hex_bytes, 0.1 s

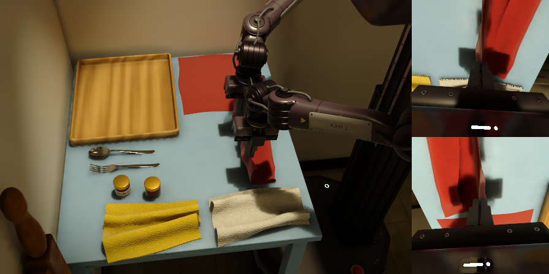R 100 964 943, -9 100 -1, -99 -9 -12, 2. L 118 964 788, -9 100 -1, 99 9 12, 2. Base. Camera 1039, 0 75 66, 100 0 0

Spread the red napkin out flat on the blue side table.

7FE7A47E37B57FF801F928028547EA84C7FD7FFF93800800800
